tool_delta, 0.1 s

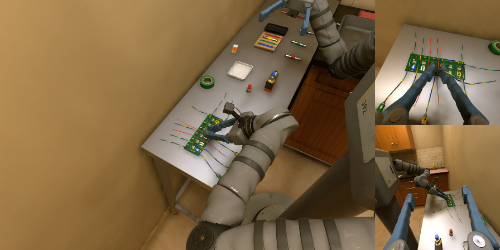R 288 402 695, -57 7 -82, -82 -5 57, 124. L 54 641 442, -62 68 40, 53 -1 85, 9. Camera 1539, -4 80 59, 100 4 0

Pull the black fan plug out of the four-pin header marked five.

R500500500 L513486514500500500496
